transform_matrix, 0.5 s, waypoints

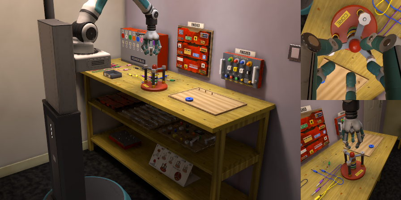R 589 160 251, -1 0 -100, 96 -26 -1, 55, tips 0 -35 147, 34 -11 147, 21 29 147, -21 29 147, -34 -11 147. Base. Camera -574 -1649 704, 51 79 -35, 84 -54 1
matrix: 0.263 0.965 -0.006 0.589 0.965 -0.263 0.000 0.160 -0.001 -0.005 -1.000 0.251; gripper: 0.055; thumb: 0.000 -0.035 0.147; index: 0.034 -0.011 0.147; middle: 0.021 0.029 0.147; ring: -0.021 0.029 0.147; little: -0.034 -0.011 0.147
base: 0.000 0.000 0.000

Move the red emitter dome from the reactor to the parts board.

matrix: 0.769 0.639 0.000 0.604 0.639 -0.769 0.003 0.152 0.002 -0.002 -1.000 0.222; gripper: 0.023; thumb: 0.000 -0.025 0.143; index: 0.021 -0.007 0.142; middle: 0.013 0.018 0.142; ring: -0.013 0.018 0.142; little: -0.021 -0.007 0.142
